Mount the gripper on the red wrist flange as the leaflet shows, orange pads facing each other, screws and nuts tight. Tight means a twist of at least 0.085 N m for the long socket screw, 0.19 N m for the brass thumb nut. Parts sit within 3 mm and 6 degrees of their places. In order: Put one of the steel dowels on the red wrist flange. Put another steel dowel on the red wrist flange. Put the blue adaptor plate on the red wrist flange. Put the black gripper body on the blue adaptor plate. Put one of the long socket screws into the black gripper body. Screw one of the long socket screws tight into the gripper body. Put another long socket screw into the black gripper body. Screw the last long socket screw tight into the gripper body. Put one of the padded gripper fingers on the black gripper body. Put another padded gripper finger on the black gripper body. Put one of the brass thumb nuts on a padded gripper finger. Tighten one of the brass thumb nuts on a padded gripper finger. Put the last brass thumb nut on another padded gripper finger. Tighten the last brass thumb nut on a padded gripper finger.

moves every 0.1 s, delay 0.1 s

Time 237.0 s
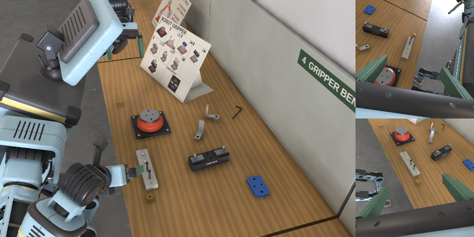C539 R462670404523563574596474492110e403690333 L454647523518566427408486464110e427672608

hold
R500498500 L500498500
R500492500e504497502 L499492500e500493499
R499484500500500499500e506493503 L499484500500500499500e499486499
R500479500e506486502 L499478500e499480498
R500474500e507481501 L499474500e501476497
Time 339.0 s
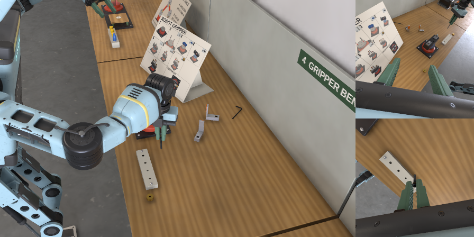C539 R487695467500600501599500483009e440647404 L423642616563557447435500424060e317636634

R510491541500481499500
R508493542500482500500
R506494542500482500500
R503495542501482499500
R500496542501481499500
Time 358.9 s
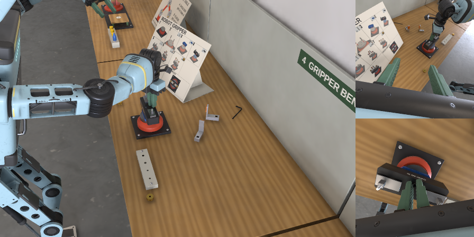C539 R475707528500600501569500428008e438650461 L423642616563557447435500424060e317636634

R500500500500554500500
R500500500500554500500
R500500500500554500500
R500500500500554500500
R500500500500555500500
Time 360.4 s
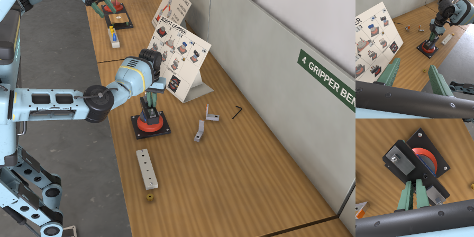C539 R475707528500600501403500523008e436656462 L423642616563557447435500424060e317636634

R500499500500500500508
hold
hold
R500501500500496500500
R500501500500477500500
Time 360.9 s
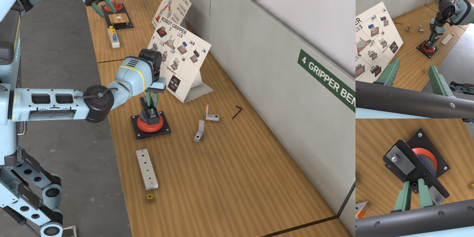C539 R475707528500600501403500522016e436656462 L423642616563557447435500424060e317636634

R500500500500457500500
R500499500500447500500e500497500
R500500500500446500500
R500500500500446500500
R501500500500445500500
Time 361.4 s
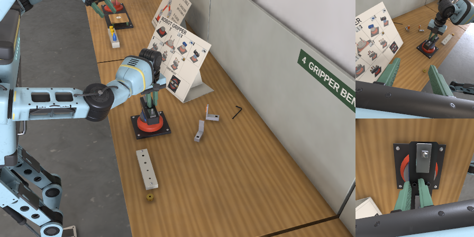C539 R475707528500600501419500441016e436655462 L423642616563557447435500424060e317636634

R501500500501446500500
R500500500501445500500
R500499500500445499500
R500500500500446499500
R500501500500446500500
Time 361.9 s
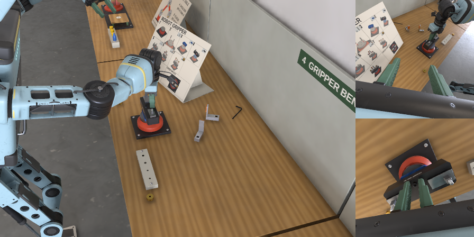C539 R476707528500600501510501400016e437652461 L423642616563557447435500424060e317636634

R500500500500445500500
R500499500500445500500
R500499500500446500500
R500500500500446500500
R500500500500445500500
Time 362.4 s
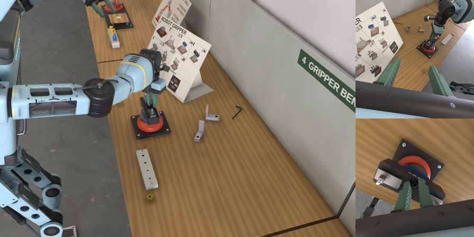C539 R475707528500600501591500458016e438649461 L423642616563557447435500424060e317636634

R500500500500446500500
R500500500500446500500
R500500500500445500500
R500500500500445500500
R500500500500445500500
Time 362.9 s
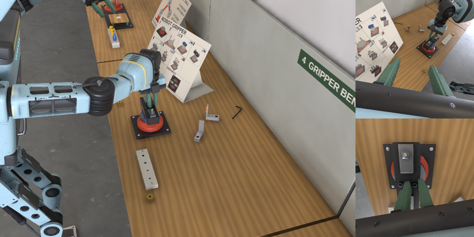C539 R475707528501600501582499557016e439647460 L423642616563557447435500424060e317636634

R500500500500446501500
R500500500500446500500
R500500500500445500500
R500499500500445500500
R500500500500445500500e500501500
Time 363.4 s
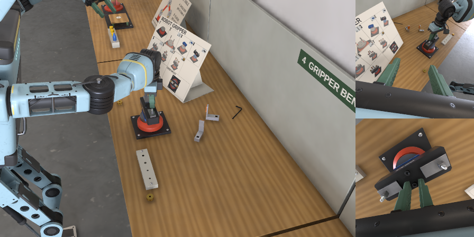C539 R475707528500600501492499600016e439646460 L423642616563557447435500424060e317636634

R500500499500446500500
R500500499500450500500
R500499500500469500500
R500501500500489500500
hold
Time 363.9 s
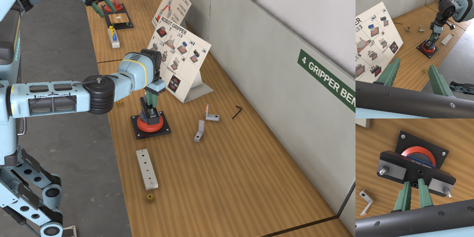C539 R475707528500600502423499564016e439645460 L423642616563557447435500424060e317636634

R500500500500500500484
hold
hold
hold
R500500500500504500500
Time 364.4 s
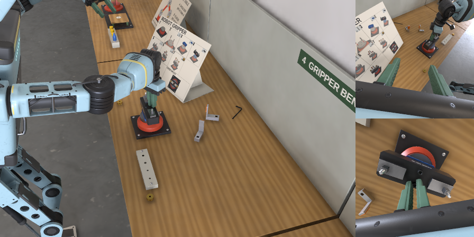C539 R475707528500600502423499564009e439646460 L423642616563557447435500424060e317636634

R500500500500523500500
R500500500500544500500
R500500500499553500500
R501500500500554500500
R501500500500554500500
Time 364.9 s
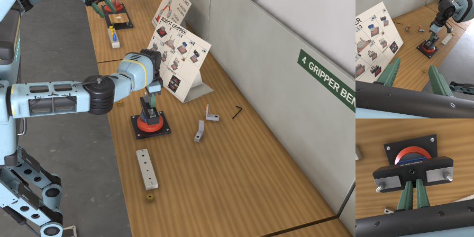C539 R475707528500600501478499597009e439646460 L423642616563557447435500424060e317636634

R501500500500555500500
R501500500500555500500
R501500500500554500500
R500500500500555500500
R500500499500555500500e498506500
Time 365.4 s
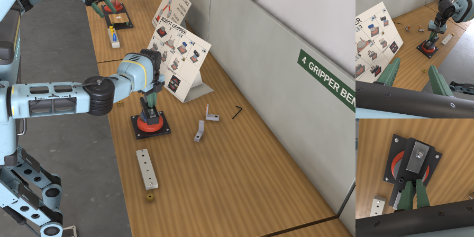C539 R475707528500600501573499568009e439647460 L423642616563557447435500424060e317636634

R500500499500554500500
R500500499500554500500
R500500500499554500500
R500500500499554500500
R500500499500555500500
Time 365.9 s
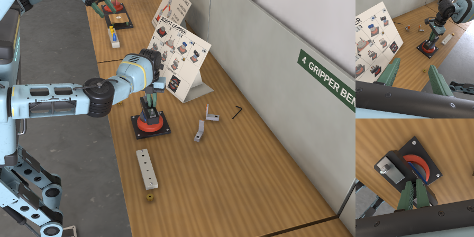C539 R475707528500600501596500471009e438649461 L423642616563557447435500424060e317636634

R500500499500554500500
R500500499500555500500
R500500500500555500500
R500500500500555500500
R500499500500554501500
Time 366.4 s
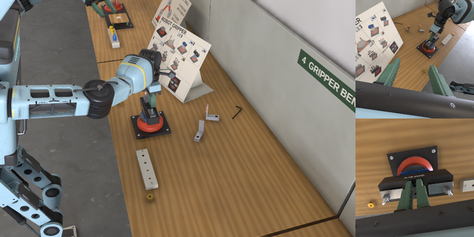C539 R476707528500600501514501401009e437651461 L423642616563557447435500424060e317636634

R500499500500555501500
R500499500500554500500
R500499500500554500500e498508501
R500499500500555500500
R500499500500555500500
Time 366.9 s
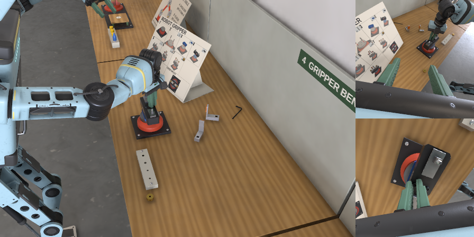C539 R475707528500600501428500430009e437654462 L423642616563557447435500424060e317636634

R500499500500554500500
R500499500500554500500
R500499500500551500500
R500499500500531500500
R500499501500510500500
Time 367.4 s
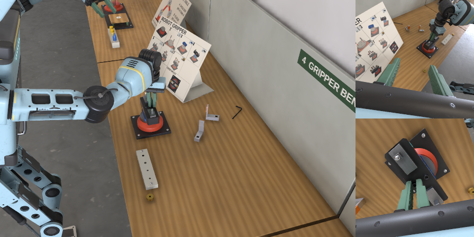C539 R475707528500600501402500520009e435657462 L423642616563557447435500424060e317636634

hold
R500499500500500500500
hold
R500499500500500500510
R500499500500500500507
hold
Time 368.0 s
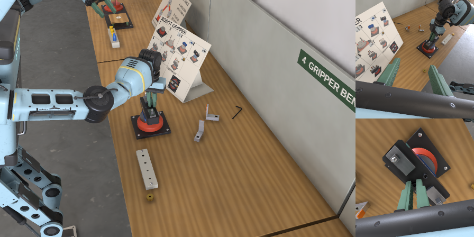C539 R475707528500600501403500524016e435657462 L423642616563557447435500424060e317636634

hold
R500501500500496500500
R500501500500478500500
R500500500500459500500
R500499500500449500500
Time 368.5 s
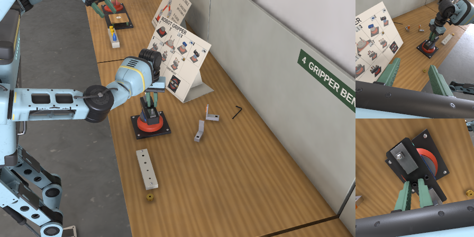C539 R475707528500600501400500500016e436656462 L423642616563557447435500424060e317636634

R500500500500448500500
R500500500500449500500
R500500500500448500500
R500500499500448500500
R500500499500449500500
